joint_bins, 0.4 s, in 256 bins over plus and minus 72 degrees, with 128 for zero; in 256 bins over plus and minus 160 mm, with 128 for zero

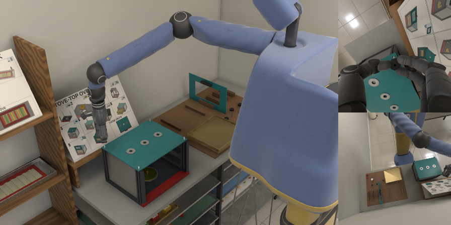R joints 97 -14 -116 65 -68 18 -159, 786 304 265, 0 0 -100, 86 -50 0, 13, tips 0 -21 157, 15 15 159, -15 14 159. Torso joints 906. Base. Camera -582 1252 1440, 59 -60 -54, -72 -69 -2

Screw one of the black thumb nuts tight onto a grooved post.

126 127 127 127 129 127 128 0 128 128 128 128 128 128 128 128 128 128 128 128 128
